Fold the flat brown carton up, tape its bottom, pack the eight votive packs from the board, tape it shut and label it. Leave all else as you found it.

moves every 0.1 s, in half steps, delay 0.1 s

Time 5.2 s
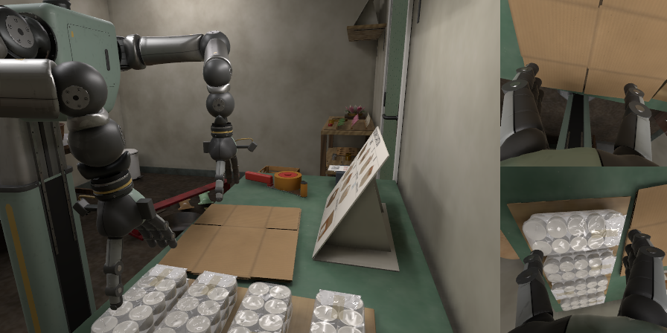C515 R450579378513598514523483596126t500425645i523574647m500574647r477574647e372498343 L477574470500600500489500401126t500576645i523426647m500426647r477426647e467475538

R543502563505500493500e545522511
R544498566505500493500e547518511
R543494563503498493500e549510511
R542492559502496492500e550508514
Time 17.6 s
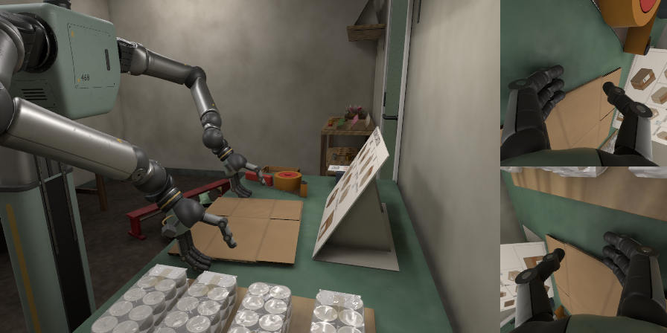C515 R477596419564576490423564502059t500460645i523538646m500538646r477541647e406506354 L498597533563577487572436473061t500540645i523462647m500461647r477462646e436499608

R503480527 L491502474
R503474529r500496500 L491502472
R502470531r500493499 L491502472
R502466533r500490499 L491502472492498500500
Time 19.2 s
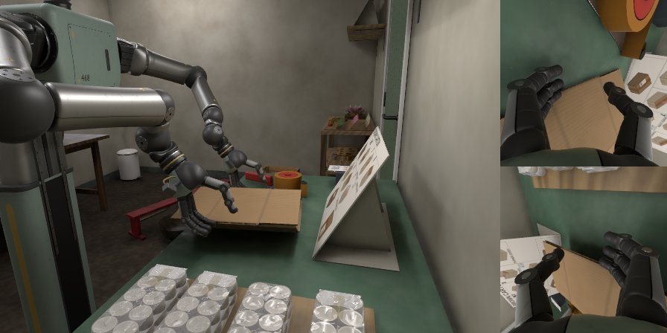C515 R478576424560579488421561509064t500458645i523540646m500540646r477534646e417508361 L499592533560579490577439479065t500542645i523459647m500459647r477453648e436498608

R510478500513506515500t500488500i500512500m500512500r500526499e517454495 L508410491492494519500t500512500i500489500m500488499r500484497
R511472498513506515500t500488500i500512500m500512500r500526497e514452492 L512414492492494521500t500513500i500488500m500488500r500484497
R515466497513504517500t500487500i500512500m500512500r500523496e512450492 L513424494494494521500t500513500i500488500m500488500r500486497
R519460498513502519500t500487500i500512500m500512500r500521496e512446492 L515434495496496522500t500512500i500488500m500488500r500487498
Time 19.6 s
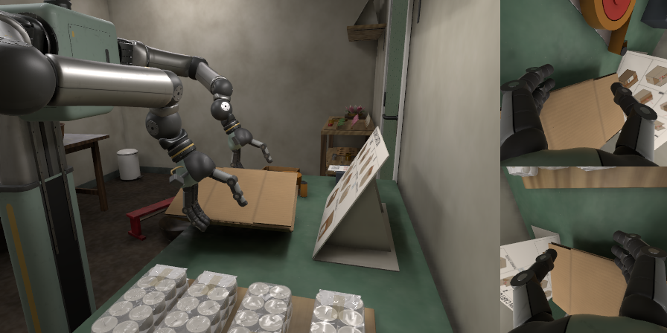C515 R480572423550586493415550516090t500446645i523554647m500554647r477563645e419498360 L501574532549586487585450484092t500555645i523445647m500445647r477434645e439489608

R521456498513500519500t500488500i500511500m500511500r500517496e511444496 L516444491496498522500t500512500i500488500m500489500r500488498
R521454498513500519500t500488500i500510500m500510500r500514497e509446496 L516450491496498522500t500512500i500490500m500489500r500489499
R521452498513500519500t500491500i500508500m500508500e510446500 L516452491496498522500t500508500i500493500r500494500
R519452496511500518500t500493500r500502501e513450507 L516452491496498520500t500505500r500500501
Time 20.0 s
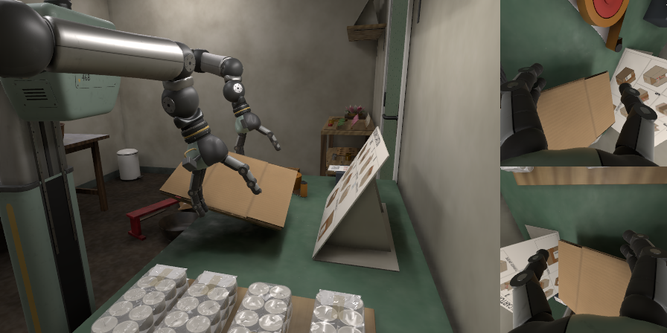C515 R485563421537593501409536518118t500432646i523568647m500568647r477584641e421486359 L504563531535593486592463485121t500569645i523431647m500431647r477418642e443482605

R521452496511498518500r500497503e513454507 L518452491496498520500r500504502
R523458496513498517500r500496503 L518456491496498522500r500506503
R523460496513498517500r500494503 L518460489496498520500r500505502
R523466496511498516500r500494502e519452518 L517464487496498520500r500506502e525470466
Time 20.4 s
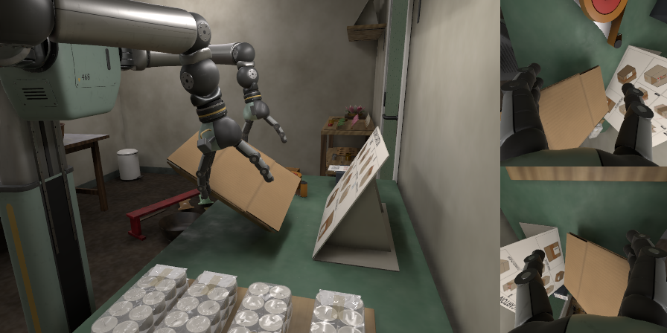C515 R489554420524597509404523518126t500427645i523571647m500571647r477583643e423477359 L508554530520597484596477485126t500572645i523429647m500429647r477421645e448476599

R525466497511498516500r500494502e522442523 L516466489494498519500r500506502e524460460
R525466497511498516500r500495501e521454527 L518468491495498517500r500506502e524456462
R523472498511498516500r500493502e525464529 L516472491495500517500r500505501e525464454
R524478501509498516500r500493501e528466534 L517476487497500518500e526468448
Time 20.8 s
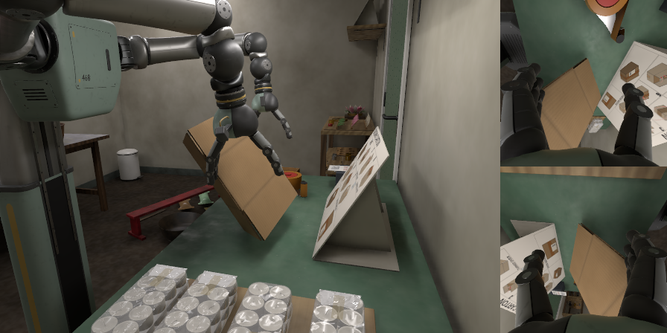C515 R494548419511598516402509516126t500426645i523571647m500571647r477575646e426467363 L511548528507598481598490485126t500573645i523429647m500429647r477428647e453469592

R522486502509496516500r500494501e531472539 L515486487499500518500e527470442
R520494504507496516500r500496500e536478546 L513494486499500518500e529474436
R517502507505498515500e538488548 L511502488499500518500e527482436
R514506513507498516500t500501499e538496548 L507504483499500516500e527494434
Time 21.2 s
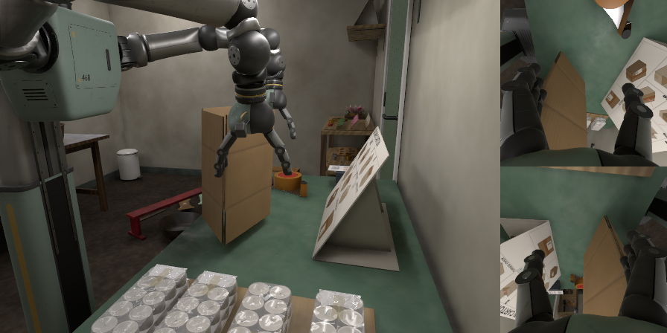C515 R499547419499598522401496513126t500427646i523571647m500571647r477568647e432461371 L514547525492598480599504484126t500573645i523429647m500429647r477431647e458462582

R512506521508498512500e533502541 L505504476496500511500r500500499e521500445
R510506534510500502500r500501500e520510524 L497506463491500506500r500499499e512502470
R505506546511502496500r500502500 L491508451488498500500e506512491
R502508553510504492500r500502500 L486510446489496494500e501516506
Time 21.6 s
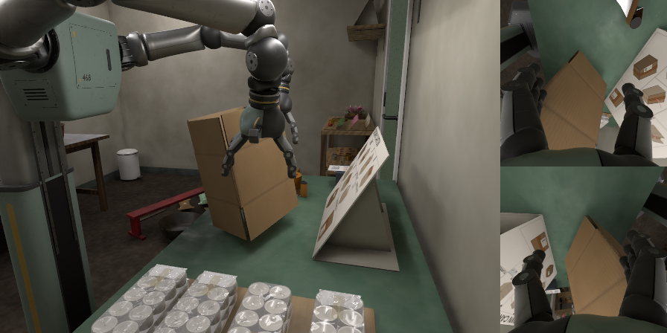C515 R502549424493596528401489511125t500428645i523571647m500571647r477568647e438461377 L515549519485596475598511482126t500572645i523429647m500429647r477430646e461461572

R504514556508504489500r500502500 L488514447489496492500r500499500e500520510
R504518554508504489500 L489518449489496492500r500499500e504530503
R504522552506506489500r500501500 L489522449491496492500e504532501
R505524546504506491500 L491522453495496493500e507530497
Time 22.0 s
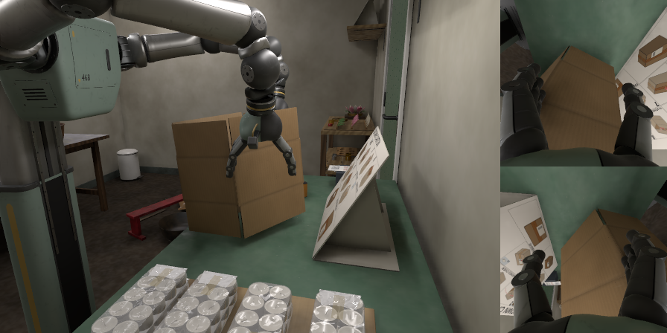C515 R503552436500594533401496512125t500428645i523571647m500571647r477571647e438465377 L513552508491594468599504484126t500572645i523429647m500429647r477429646e461465575

R503520537501504494500 L491520462497496493500e506522491
R500508520 L494510480e504510491
Le503510496
R498496502 Lr500500501
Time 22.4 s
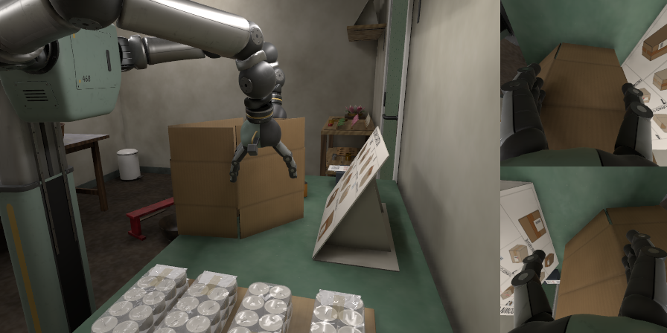C515 R504556442504594534401499514125t500428645i523571647m500571647r477572646e439469378 L512556501495594466599500485126t500572645i523429647m500429647r477428646e462469574

hold
R496498491t500503500i500498500m500498500r500498500 L497498507t500499500i500501500m500501500r500503501
R486496459496500499500t500506500i500495500m500495500r500495500 L498496542504498501500t500495500i500505500m500505500r500507500
R473490428492500500500r500495500 L498490575506498499500t500492500i500508500m500508500r500510500
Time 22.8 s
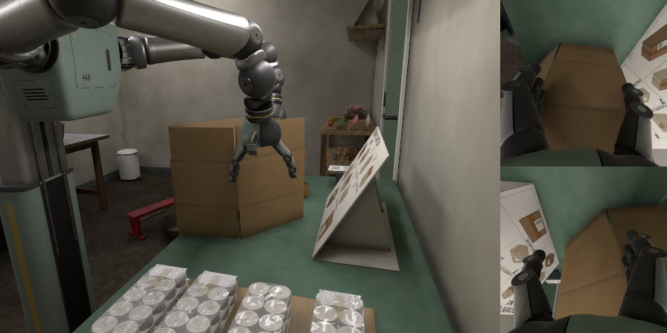C515 R504556440504594534401499514122t500429645i523570647m500570647r477570647e439468377 L512556503495594467599500485124t500572646i523429647m500429647r477430647e462469575

R465478416490498500500t500504500i500496500m500496500r500495500 L495478589510498500500t500490499i500510499m500510499r500511499
R460468421488494500500t500501501i500501500m500501500r500501500 L496468585514494501500t500491499i500510499m500510499r500510499
R447460435484488501500t500506502i500497501m500497501r500496501 L497462571516488501500t500493499i500510499m500510499r500510499
R433458455484480499500t500499500i500499500m500499500r500498500 L500460553516480503500t500494500i500511500m500510500r500510500e494466499
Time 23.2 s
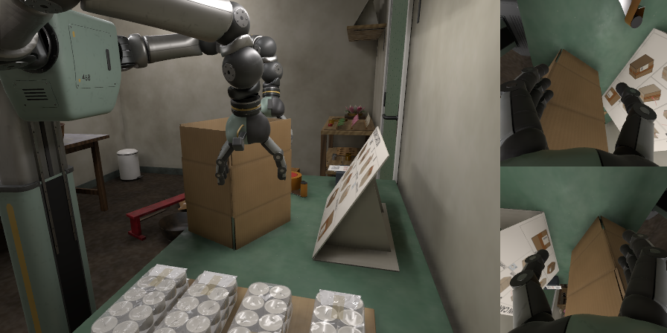C515 R496551423504597526401501511115t500433645i523566647m500566647r477566647e431464368 L512551521496597474599501489101t500561645i523442646m500442647r477443646e457466583

R419462476484470497500t500501500i500500499m500500499r500499500 L504462533513470507500t500494500i500511500m500511500r500511500e499458485
R406468492486460497500t500509502i500496501m500496501r500496501 L507466516511462508500t500493499i500512500m500511500r500512500e505464474
R401470505489456496500t500500499i500500499m500500499r500500499e463460483 L509470504510456510500t500492499i500512500m500512500r500511500e509468465
R402474514489454496500t500502500i500498500m500498500r500499500e464456487 L513474494508454510500t500491500i500506500m500505500r500505500e515474456
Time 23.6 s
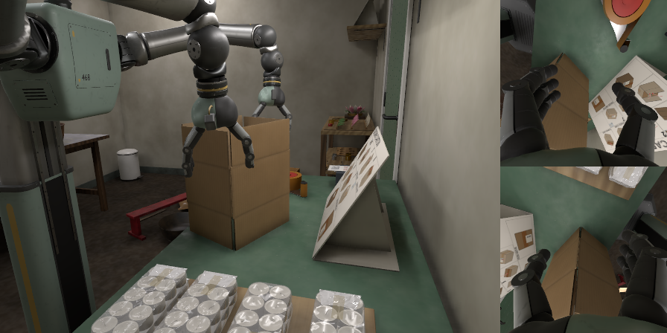C515 R478543418502599516401504486108t500438646i523564647m500564647r477563647e422458361 L514543528496598482599506514082t500554645i523455646m500454646r477456646e456458583

R408478523489454496500t500508501i500495501m500495501r500496501e476466495 L518478481510454510500t500491500i500505500m500505500r500504500e520476439
R417480531489454494500t500499500i500499500m500499500r500499500e491470504 L523482468512454511500t500490500m500504500e524480417
R425484539487454493500t500497499i500501500m500501500r500501500e502456521 L529486453514456513500t500501500i500501500m500501500r500501500e529486392
R430486544485454493500e514450533 L535490444514456513500t500494500i500506500m500505500r500506500e530498367
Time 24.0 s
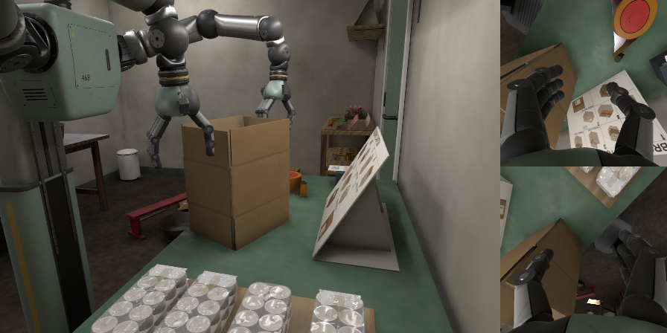C515 R459539423503600507412506453103t500440647i523561647m500561647r477561647e415450359 L518539522493599488587512548066t500545645i523461646m500461646r477461646e459452571

R436488547485456493500r500502499e523458541 L536492442514456513500t500498500i500501500m500501500r500501500e525510348
R443490542487462495500t500498499 L531490445512462512500t500495500e513522346
R465492524493478497500 L517490465507478505500t500496500i500501500m500501500r500501500
R486496510498492500500 Lt500489499i500505500m500506500r500505500
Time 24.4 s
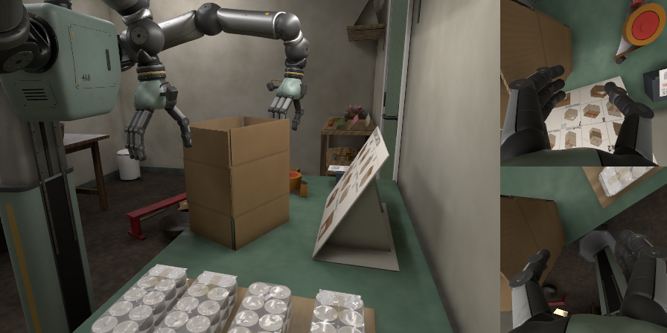C515 R446537432507600498431503428109t500436645i523563647m500563647r477563647e419440367 L526538510485599494568515572062t500542645i523463646m500462646r477463646e464453541

Lt500499500i500499500m500499500r500499500
Lt500499500m500498500
Lt500503500m500497500
hold
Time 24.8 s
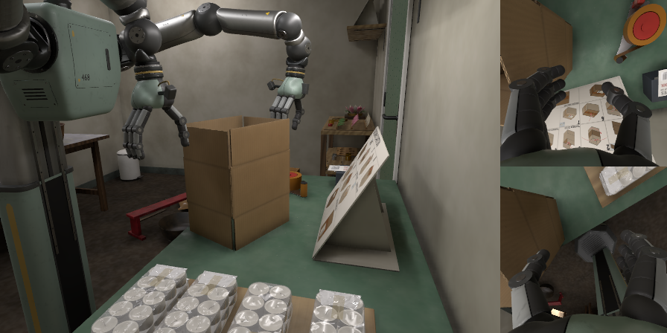C515 R446536432507600498432503427109t500435645i523563647m500563647r477563646e420439368 L526537510485599494567514573058t500538645i523463646m500463646r477463646e464454537

Lt500501500
R500500502 L495500503
hold
hold
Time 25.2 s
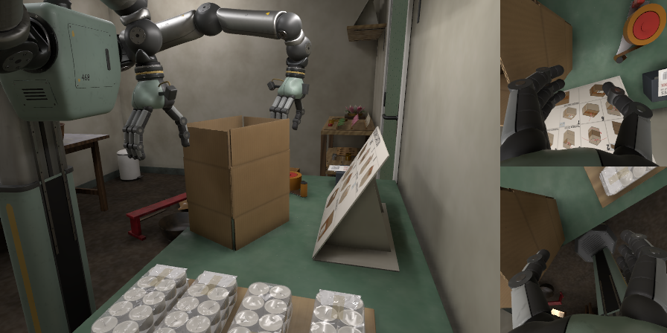C515 R446537432507600498432503427109t500435645i523563647m500563647r477563646e420439368 L526538509485599495567514573059t500540645i523462646m500462646r477462646e464454537

hold
R501498504500500498500 L490500500
R519500520503496494500 L466498487502498498500e494480529
R537502540507492493500 L441496470503494496500e493470548
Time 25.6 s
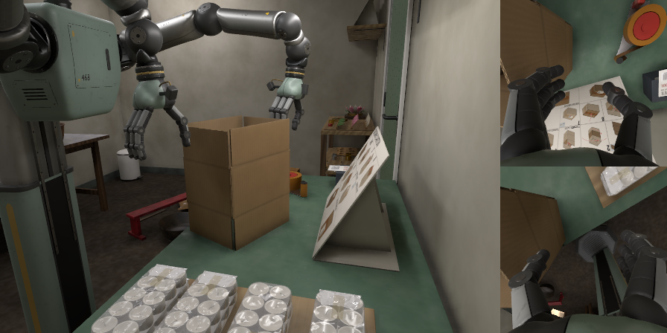C515 R447537433508600498432504427109t500435645i523563647m500563647r477563646e420439368 L525538509486599495567514573059t500540645i523462646m500462646r477462646e464453538

R543504551505494495500 L435498457503496494500e493476535
R544508555 L444504451505500495500
R543520553 L451518450505500497500
R540534548498500502500 L457534451505500497500
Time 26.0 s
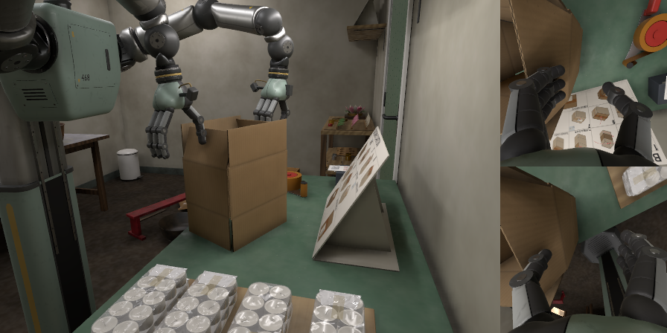C515 R457538443511599501435508425105t500440645i523563647m500563647r477563646e427440376 L512538500490599498566508575058t500540645i523464646m500463647r477463646e462447546

R531548539495500505500t500494499 L465548461505502495500m500498500
R523558531493500507500t500492499 L473562472507502495500i500497501r500497501
R509564516490502508500t500491498 L486570487507500495500m500495501r500495502
R496566499488502508500t500492498e535530541 L500574502505500497500i500499500r500492502
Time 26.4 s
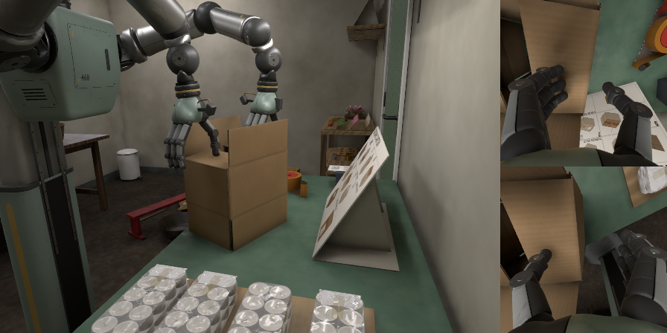C515 R463549451507600498434503425108t500437645i523563647m500563647r477563646e438444387 L506548492494600502566502575058t500540645i523462647m500463646r477468645e463451544

R483560482488500510500t500495499 L511570518504502499500i500501500m500499500r500491502
R475550473488500510500 L521558530m500501500
R470536468490502508500t500500501 L526542536
R470524468493502507500t500503501 L526530536m500502500r500501500
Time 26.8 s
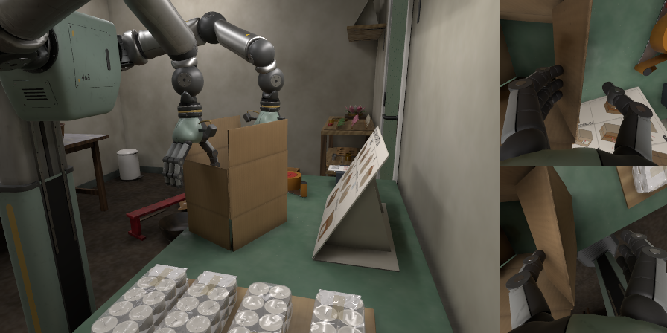C515 R460560447501600490434493425116t500429643i523563647m500563647r477563646e444450393 L510561496494600504566501575061t500540645i523461647m500460647r477457647e466459543

R478514477t500505502 L517518526m500503500r500503500
Rt500508502 Lr500504500
Rt500509503 Lr500505499
R494500497t500509502 Li500504499m500505499r500505499
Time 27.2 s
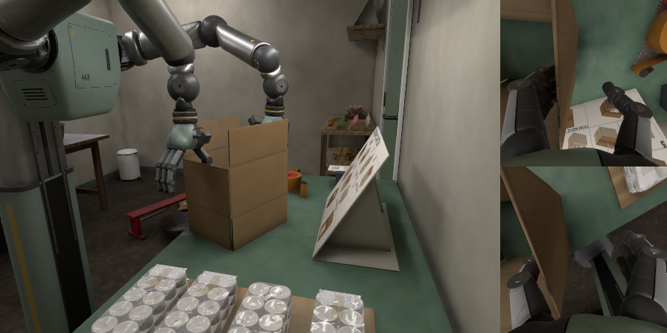C515 R457563444499599489434491426116t500429643i523563647m500563647r477563646e444452391 L512564499494600504567501575062t500540645i523460647m500459647r477458647e466462543

Rt500510502 Lr500506499
R494500497498500502500t500509502 Lm500506499
Rt500509502 Li500504500m500505500r500505500
Rt500508502
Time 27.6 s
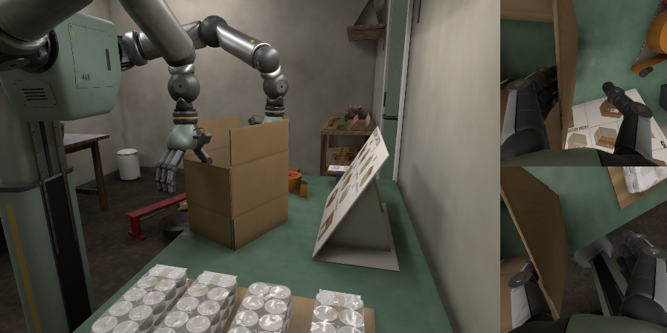C515 R457563444499599488434490426111t500434644i523563647m500563647r477563646e444452392 L512564499494600504567501575060t500540645i523461646m500461646r477461646e466462543

R498496502500500500500t500508502 L497496504
R511482516503500496500 L484480487r500505499
R525466529505500495500 L471462470
R527448532507500493500 L467442469i500501500
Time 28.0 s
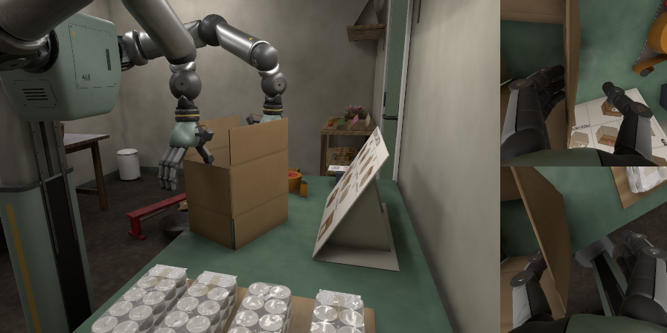C515 R459561446500599490434492426107t500438646i523563647m500563647r477563646e444452392 L510562497495600504566500575058t500540645i523464646m500463646r477463646e466461543

R520436524507498493500 L474430477i500499500m500502500r500502500
R513418515507498495500t500502500e474454487 L483414491i500498500m500499500
R509406504507500497500t500497499e467448481 L489406502498500498500m500497500r500498500e479436504
R509396498506500501500t500495498e461448478 L496394511496500497500r500497500e473428511
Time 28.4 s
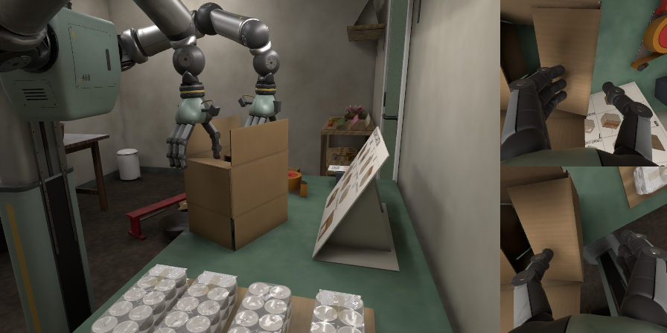C515 R464545451505600495434499425104t500441646i523563647m500563647r477563646e440444392 L506545493495600504567500575057t500540645i523463646m500465646r477465646e464452544

R512398490504502503500t500495499e456440487 L493396515496500497500e469430512
R529412475503504505500e457444492 L482412507495502495500e468438518
R546436462505504505500t500498500e470468488 L464438495493506495500e474456530
R567466448507508507500 L447468478489508492500e485478538
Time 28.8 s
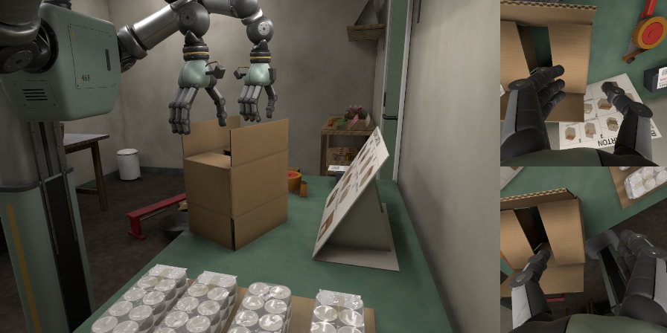C515 R469525447502600498433500426109t500436645i523563647m500563647r477563646e430431388 L503525494499600501568500574059t500540645i523463646m500462646r477463646e457436549

R586486435507510507500 L435486465488510489500
R593496430507512507500 L428494460488512489500
R591498430505512505500 L426496459488512489500
R589496428505512505500 L422496461488512489500
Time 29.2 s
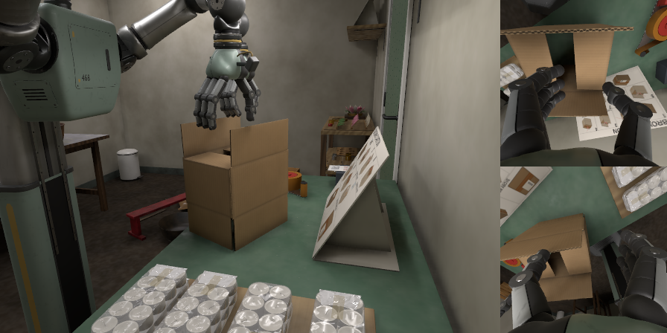C515 R488522433496600504427500432110t500435645i523563647m500563647r477563646e430432386 L489522486507599492573500568059t500540645i523463646m500462646r477463646e454432558

R589496432507512505500 L422496461488512489500
R589496432507512505500 L424496461486512489500
R581498438505510505500e547524574 L431498464487510491500
R552496463502506500500e532514557 L457498480493506497500
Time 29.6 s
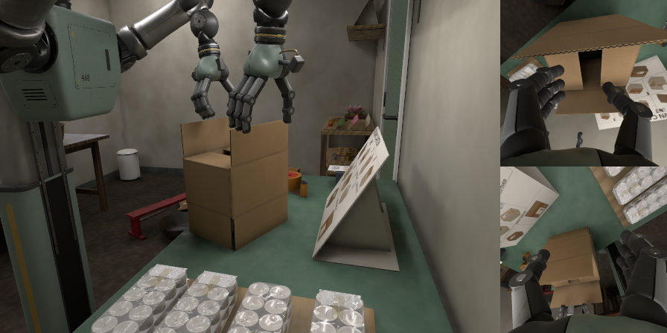C515 R507521417492599511421500439110t500435645i523563647m500563647r477563646e437437394 L473521477515597481579500561059t500540645i523463646m500462646r477463646e453432562

R516496491 L485498495
hold
hold
hold
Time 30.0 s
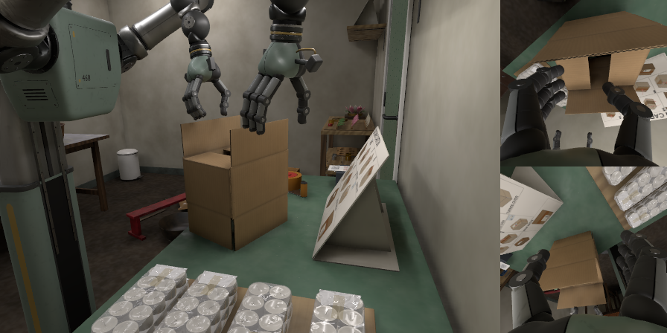C515 R512521414492599511420500440110t500435645i523563647m500563647r477563646e441438400 L470521476515597479580500560059t500540645i523463646m500462646r477463646e452432562

hold
L502500500
L502500500
hold
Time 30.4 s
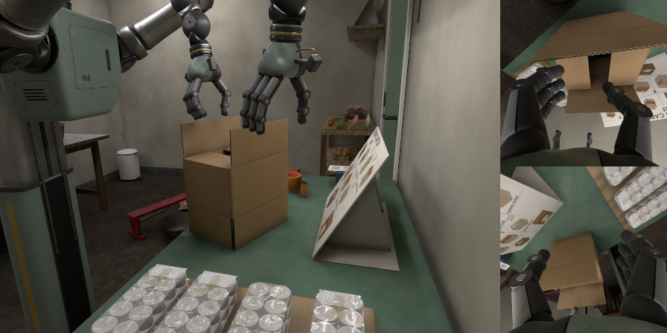C515 R512521414492599511420500440110t500435645i523563647m500563647r477563646e441438400 L470521476515597479580500560059t500540645i523463646m500462646r477463646e453432562

hold
B500500501
B497501511
B491502528
R495496505 B486503543
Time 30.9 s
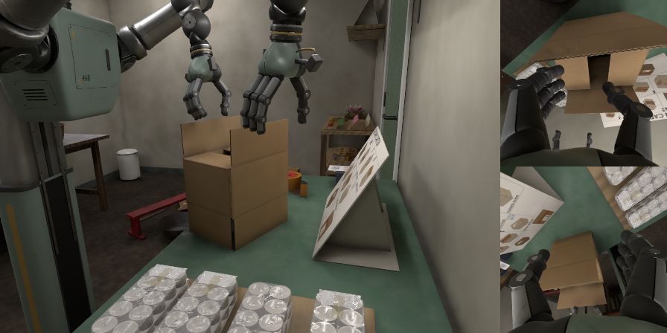C515 R513521416492599511421500439110t500435645i523563647m500563647r477563646e441438401 L470521477515597480579500561059t500540645i523463646m500462646r477463646e451432563

L493496507498500498500 B483504552
B483504552
B486503542
B492502526
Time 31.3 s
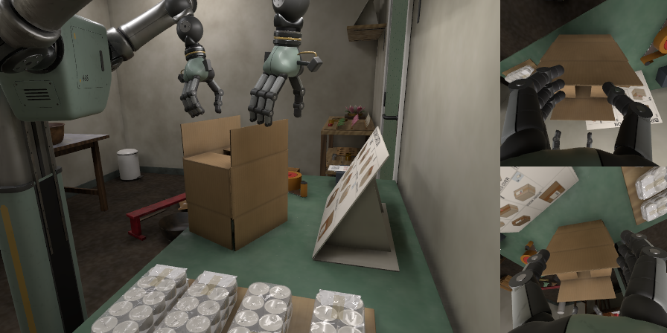C515 R514521442491599509431500428110t500435645i523563647m500563647r477563646e446438416 L464521496519596482570500572059t500540645i523463646m500462646r477463646e432432578

hold
hold
hold
hold
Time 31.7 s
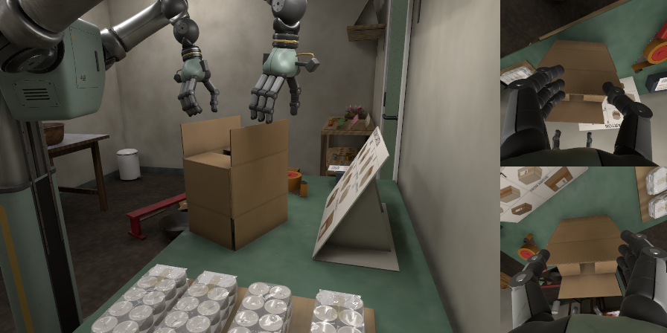C515 R515521450490599509434500425110t500435645i523563647m500563647r477563646e448438422 L462521501520596483566500575059t500540645i523463646m500462646r477463646e427432582

hold
hold
hold
hold
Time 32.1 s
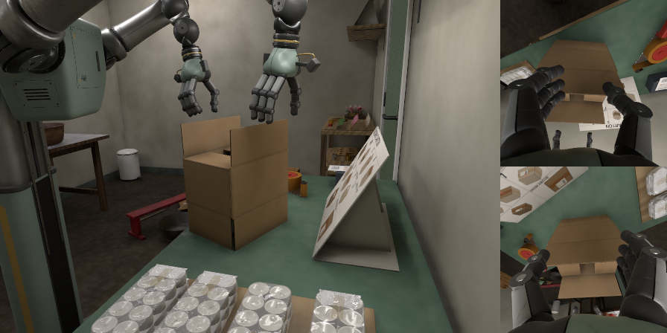C515 R514521450490599509434500425110t500435645i523563647m500563647r477563646e448438421 L461521501520596483566500575059t500540645i523463646m500462646r477463646e427432582

L500500500
hold
R502514513 L490514488498498498500t500497500i500503500m500503500r500503500
R516546536500496500500 L475548463493496493500t500495500i500505500m500505500r500505500
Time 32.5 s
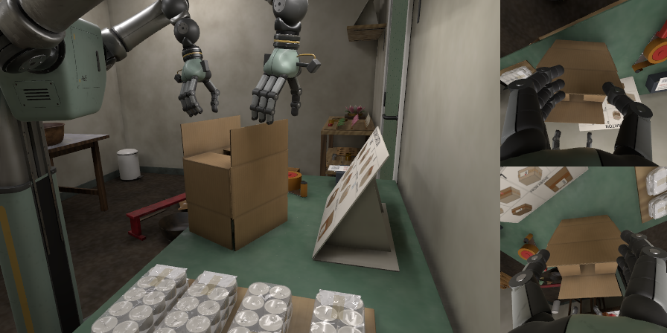C515 R515521450490599509434500425110t500435645i523563647m500563647r477563646e448438421 L462521501520597483566500575059t500540645i523463646m500462646r477463646e427432582

R518564552502496502500 L478564445492496490500
R502550555505498507500 L501548443493498493500t500498500i500501500m500501500r500501500
R478526551508498510500 L522526447497498495500t500491499i500504500m500504500r500504500
R456510547512498512500 L536512450t500498500i500501500m500502500r500501500e520510451
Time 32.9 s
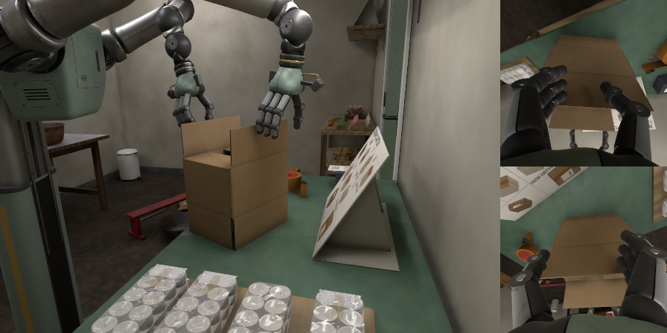C515 R517532459487599510436499424110t500435645i523563647m500563647r477563646e452446430 L460532491525594479564500577051t500536645i523467646m500466646r477467646e433438575

R447506543514500513500 L544508453498500498500t500494499i500504500m500504500r500503500
R443514544511502514500 L549514457t500502500i500500501m500500501r500500501
R450522539506502509500 L548526464i500499500
R459524533500502500500 L537540475499498496500i500499500m500499500
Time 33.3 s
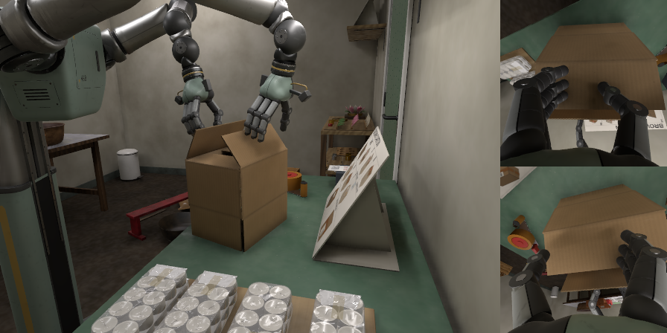C515 R508535469478596518437500423110t500435645i523563647m500563647r477563646e453448428 L468535480526594478565500576044t500531644i523469647m500469646r477468646e437441564

R464522528494502491500 L525546485497498495500
R466522526487502483500r500499501 L509540494495500493500
R464524530485502481500r500499501 L500528500495500493500t500501501
R459528535484502479500m500499500 L497516504
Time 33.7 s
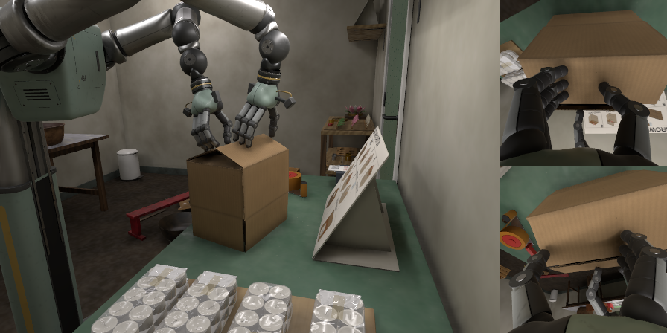C515 R501540475482597514436499423111t500435645i523563647m500564647r477564646e453449422 L474543476529593476564500577047t500533644i523468647m500468647r477468647e440447560

R464532530484502479500m500498500
R473532523487500481500m500497500 L499514504
R478530518492502488500 L503506507i500498502
R486522510497502493500m500496501 L495496513
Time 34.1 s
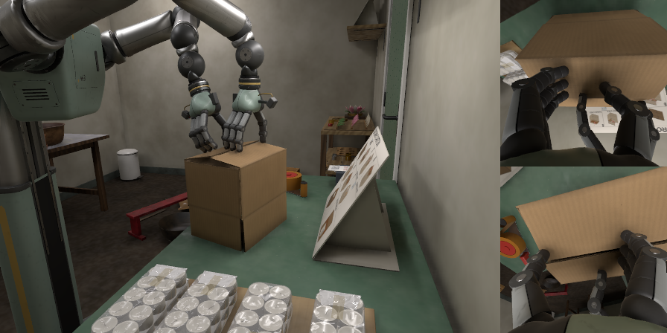C515 R494545480497600501437499422112t500435645i523563647m500565646r477565646e453448424 L473544476529592475564501577048t500534645i523470645m500468647r477468647e441448561

R493512505m500496501r500497501 L482482531504498501500i500498503e488476520
R496506501500504498500r500496501 L467468557507500505500i500500501
R496506501i500499500m500499500r500495501 L462466580508500510500i500501500
Rm500501500r500495501 L467474596510500512500
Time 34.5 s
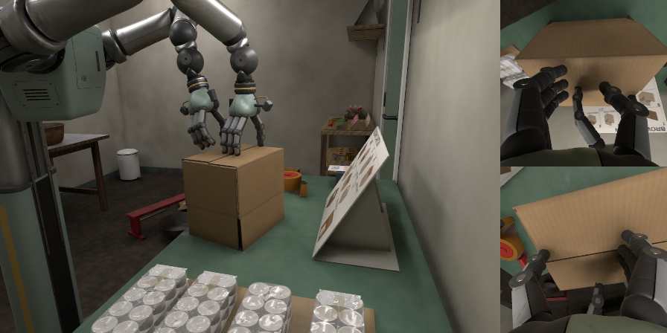C515 R493547482500600500437500423108t500436645i523564647m500562647r477566646e453448425 L470541483527594478564500577048t500534645i523467648m500468647r477468647e438444566

Rr500494501 L486492605510500514500i500501499
L513516602510498512500e480506561
Ri500499500r500493501 L536536597508498510500e489518545
Rm500501500 L549548593506500509500e495526538
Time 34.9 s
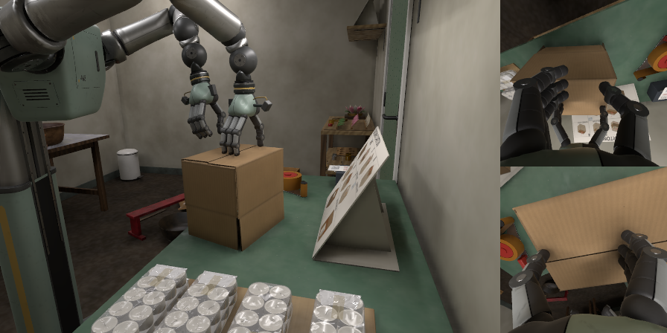C515 R492548482500600499436499423109t500435645i523564647m500562647r477565646e453449425 L467540505519597484564500577048t500534645i523468647m500468647r477468647e433442581

R498506500i500498500m500501500 L555554594506500509500e500534531
Rr500493502 L558554593507498507500e504536521
Rm500502500 L556554592507498507500e508536512
Rr500493502 L556554590507498507500e509532504
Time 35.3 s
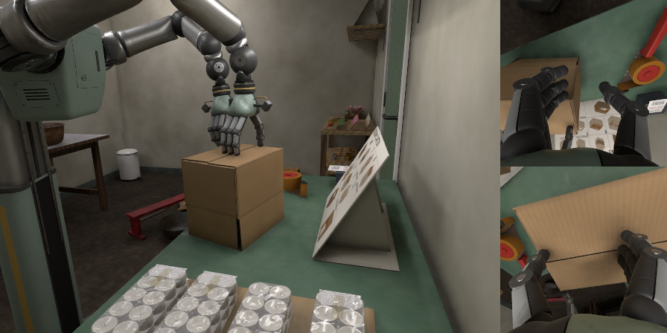C515 R493548482500600499436499423109t500436645i523563646m500562647r477564646e453449425 L480551525512599489563501578048t500534645i523468647m500468647r477468647e432449589

Rr500492502 L558556591507498505500e515540499
L555560586507500505500e519558498
Rt500499499i500501500 L555564586507500505500e520564494
Rm500502499 L555566586507498505500e521570486
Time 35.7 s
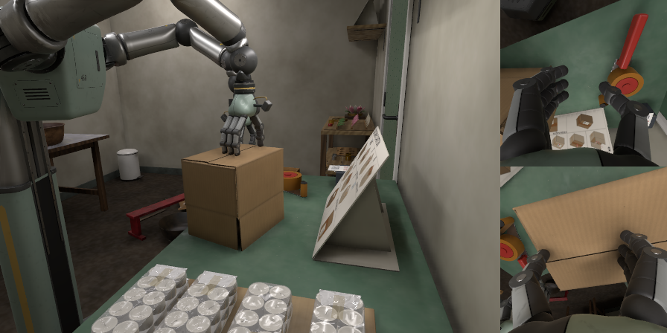C515 R493548482500600499436499423109t500436645i523562646m500562647r477564646e453448425 L492564545507600494562501578048t500534645i523468647m500468647r477468647e434458590

Rr500491502 L553564584507498505500e524568472
Rt500499500m500502499 L553566586507500505500e529578457
L544550566506500503500e523566456
Rr500491502 L518526532
